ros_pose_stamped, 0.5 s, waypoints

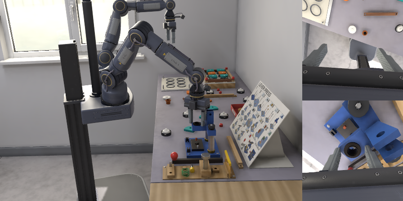R 397 -531 148, -1 0 -100, 64 -77 0, 53. L 496 218 411, 0 0 -100, 0 -100 0, 110. Base. Camera -95 -1842 772, 20 92 -34, 97 -23 -5
right_pose: {position: {x: 0.3966, y: -0.5312, z: 0.1484}, orientation: {x: 0.941, y: 0.339, z: -0.004, w: 0.001}}
right_gripper: {position: 0.0525}
left_pose: {position: {x: 0.4964, y: 0.2177, z: 0.4112}, orientation: {x: -1.000, y: 0.000, z: 0.001, w: 0.000}}
left_gripper: {position: 0.1100}
base: {forward: 0.0000, left: 0.0000, turn_left: 0.000}

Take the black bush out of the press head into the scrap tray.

right_pose: {position: {x: 0.3968, y: -0.5315, z: 0.1482}, orientation: {x: 0.941, y: 0.339, z: -0.003, w: -0.001}}
right_gripper: {position: 0.0000}
left_pose: {position: {x: 0.4964, y: 0.2179, z: 0.4112}, orientation: {x: -1.000, y: 0.000, z: 0.000, w: 0.000}}
base: {forward: 0.0001, left: 0.0009, turn_left: 0.001}
